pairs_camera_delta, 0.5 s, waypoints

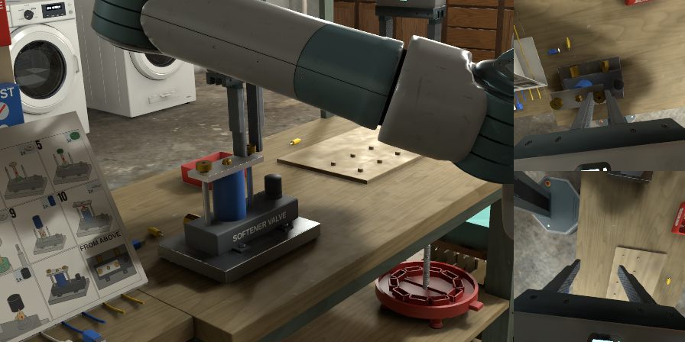R 301 -189 1428, 4 94 33, -73 -19 66, 90. L -15 -42 1231, 5 95 32, 70 -26 67, 27. Base. Camera 538, -4 -94 -32

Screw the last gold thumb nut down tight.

R: position x=+0 y=+0 z=+0 rotation rx=+0.0 ry=+0.1 rz=+0.0 | L: position x=+0 y=+1 z=+1 rotation rx=+3.1 ry=+65.6 rz=+22.5 grip=-27 | base forward=+0 left=+0 turn_left=+0.0
